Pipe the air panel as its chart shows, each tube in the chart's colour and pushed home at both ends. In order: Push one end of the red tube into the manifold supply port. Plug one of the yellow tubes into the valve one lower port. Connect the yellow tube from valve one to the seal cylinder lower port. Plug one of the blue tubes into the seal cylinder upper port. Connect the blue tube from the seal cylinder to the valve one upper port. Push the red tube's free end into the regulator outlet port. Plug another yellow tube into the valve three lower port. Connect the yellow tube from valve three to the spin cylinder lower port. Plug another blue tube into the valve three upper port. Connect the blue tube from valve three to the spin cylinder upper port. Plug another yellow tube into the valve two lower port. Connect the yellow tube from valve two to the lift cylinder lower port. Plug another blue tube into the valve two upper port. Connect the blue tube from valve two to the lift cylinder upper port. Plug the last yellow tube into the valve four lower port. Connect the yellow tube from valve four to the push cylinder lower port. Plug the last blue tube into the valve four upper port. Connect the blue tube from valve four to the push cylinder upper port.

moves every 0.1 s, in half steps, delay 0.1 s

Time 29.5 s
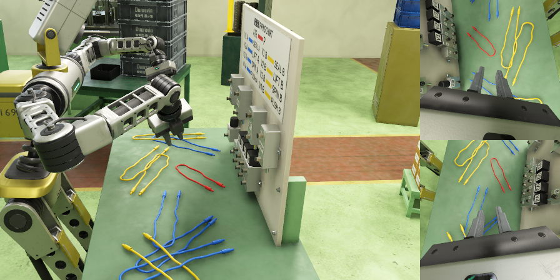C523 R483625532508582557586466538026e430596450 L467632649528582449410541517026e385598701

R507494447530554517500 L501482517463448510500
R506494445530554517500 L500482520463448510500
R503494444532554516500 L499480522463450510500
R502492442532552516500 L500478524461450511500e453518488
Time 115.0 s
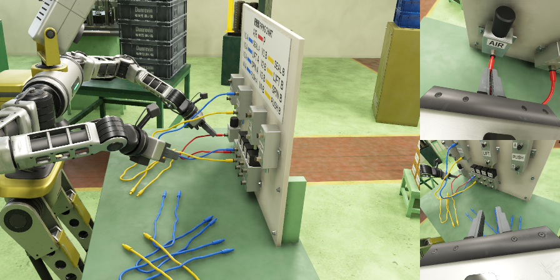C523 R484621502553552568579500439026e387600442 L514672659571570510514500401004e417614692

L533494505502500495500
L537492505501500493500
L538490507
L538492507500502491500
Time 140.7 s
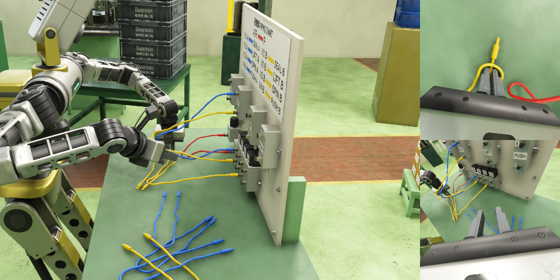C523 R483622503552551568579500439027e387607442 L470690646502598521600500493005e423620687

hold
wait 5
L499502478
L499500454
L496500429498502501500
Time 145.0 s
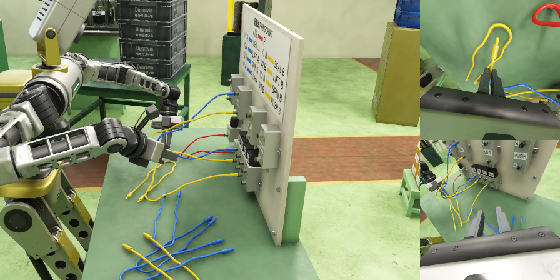C523 R483622503552551568579500439027e387607442 L468671615496587451600500492005e417621690

L490502551543500498500
L486524572562500496500
L488540580566500496500
L490550579560500497500
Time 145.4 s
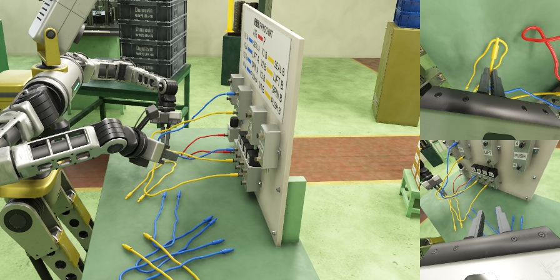C523 R483622503552551568579500439027e387607442 L466671624498596473600500492005e417617691

L493554571551500497500
L496554554538500496500
L499550538525500497500
L500544529517500499500
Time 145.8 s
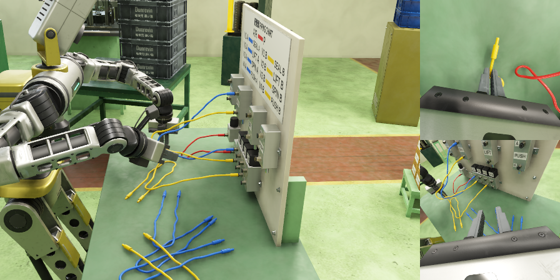C523 R483622503552551568579500439027e387607442 L465683639501599511600500492005e419619689

L500538524513500499500
L501522513508500499500
L502508504503500501515
L500500500500500500500
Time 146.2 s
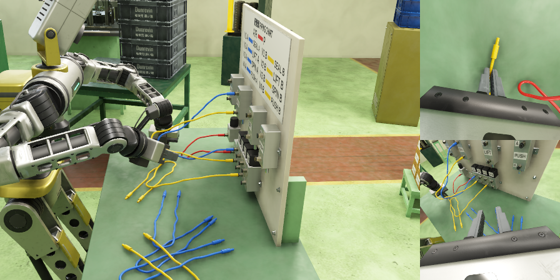C523 R483622503552551568579500439027e387607442 L465690644502598521600500493005e420622688

hold
hold
hold
hold
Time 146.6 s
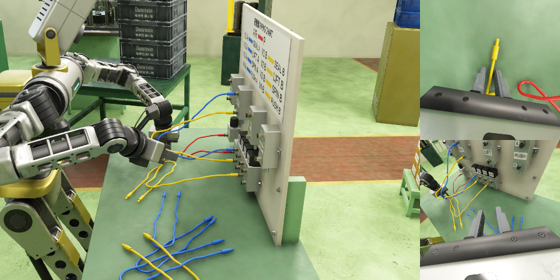C523 R483622503552551568579500439027e387607442 L465690644502598521600500493020e420622688

L500498500
hold
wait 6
L503502516500494500500
L504504529500490500500e491488509
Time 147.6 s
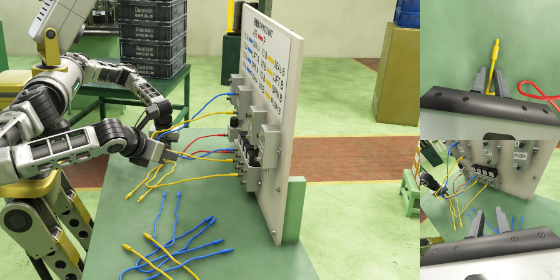C523 R483622503552551568579500439027e387607442 L465690644502598521600500493020e420622688

L504502523
hold
hold
L501502502500500500480
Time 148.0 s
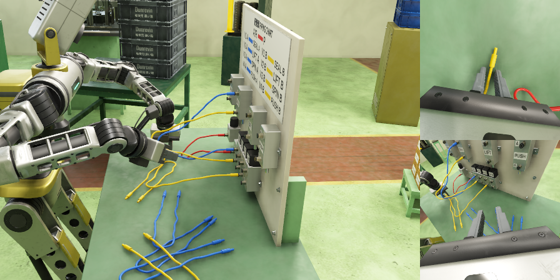C523 R483622503552551568579500439027e387607442 L466691648501598521600500497020e419620689

hold
hold
hold
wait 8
L500474496
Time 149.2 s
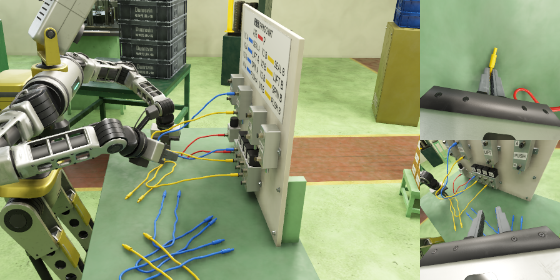C523 R483622503552551568579500439027e387607442 L466691649501598520600500497005e418620689

L503446492500506500500
L515422493500524500500
L529412500501542502500
L537412505501556502500
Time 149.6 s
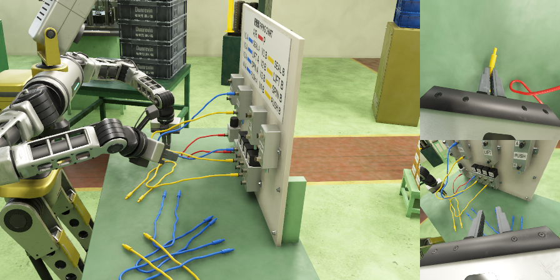C523 R483622503552551568579500439027e387607442 L467680647503598520599500489005e419616690

L541418508500562500500
L542422510500564500500
L543422512500566500500
L544422511500566500500
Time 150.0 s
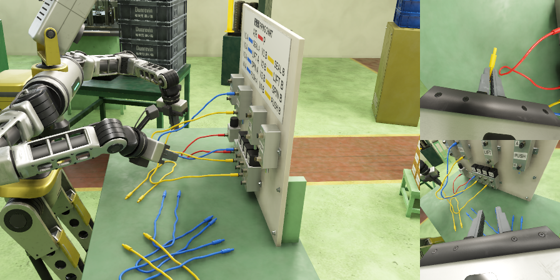C523 R483622503552551568579500439027e387607442 L476662649511598517585500447005e420609691

L542424510500566500500
L541424508500568500500
L544424509500566500500e510466498
L550430508500562500500e519470489
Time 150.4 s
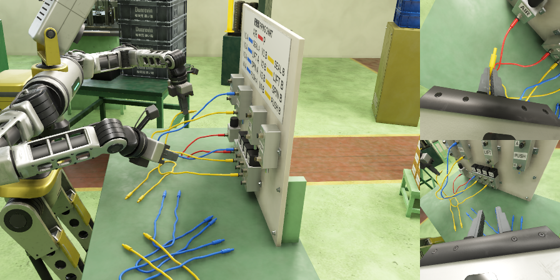C523 R483622503552551568579500439027e387607442 L485645651518598510549500413005e421603691

L557440509500556500500
L557468509502536499500
L550494508502516499500
L531504506
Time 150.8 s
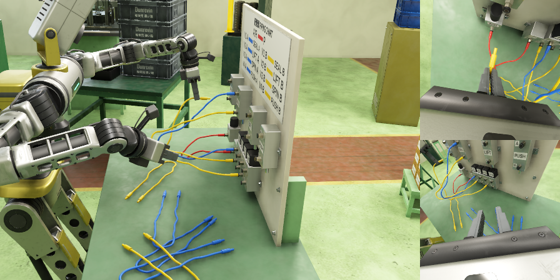C523 R483622503552551568579500439027e387607442 L497633653520598502513500401005e427598688

hold
hold
hold
hold
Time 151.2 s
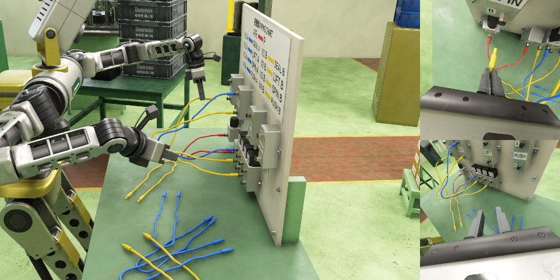C523 R483622503552551568579500439027e387607442 L501633653520598502510500401005e429598686

hold
hold
hold
L518500501
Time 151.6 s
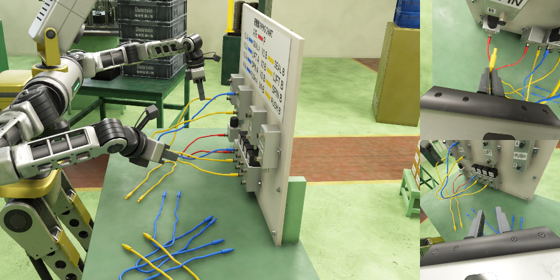C523 R483622503552551568579500439027e387607442 L501633653520598502511500401005e429598686

L537498503
L543498503499498498500
L539500504
L528500505
